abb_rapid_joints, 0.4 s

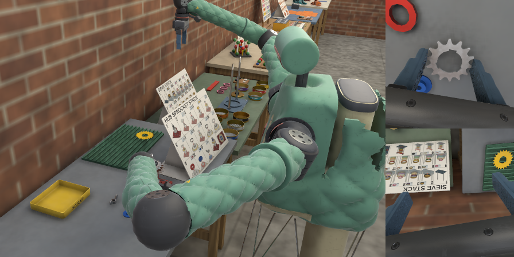R joints 142 78 -116 103 -73 112 -153, 609 -590 1261, 0 0 -100, 0 100 0, 110. L joints 108 62 -123 135 84 -72 62, 536 269 864, -1 0 -100, 17 99 0, 59. Torso joints 618. Base. Camera 188 1299 1738, 16 -88 -44, -98 -20 4
T_ROB_R: MoveAbsJ [142.4,77.5,-115.9,103.5,-73.5,111.9,-153.3], vmax, fine, tool0;
T_ROB_R: g_MoveTo 110.0;
T_ROB_L: MoveAbsJ [107.8,62.1,-123.1,134.7,83.6,-72.0,61.6], vmax, fine, tool0;
T_ROB_L: g_MoveTo 58.9;
Set_torso [617.8];
Set_base [0.0,0.0,0.0];

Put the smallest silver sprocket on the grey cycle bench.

T_ROB_R: MoveAbsJ [142.4,77.6,-115.9,103.6,-73.5,111.9,-153.3], vmax, fine, tool0;
T_ROB_L: MoveAbsJ [105.2,61.8,-124.5,133.9,80.2,-70.1,62.0], vmax, fine, tool0;
T_ROB_L: g_MoveTo 70.9;
